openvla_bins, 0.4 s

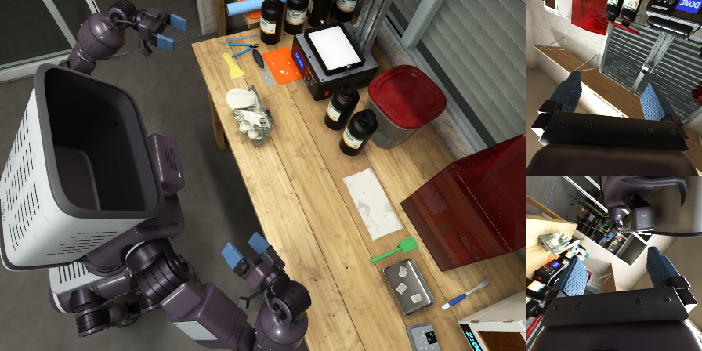R -50 171 831, -66 -64 39, -57 8 -82, 94. L -271 -442 1065, 94 33 7, 25 -81 52, 94. Camera 1898, 5 -41 -91

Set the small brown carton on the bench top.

139 147 144 142 74 137 255 137 123 135 109 115 130 255
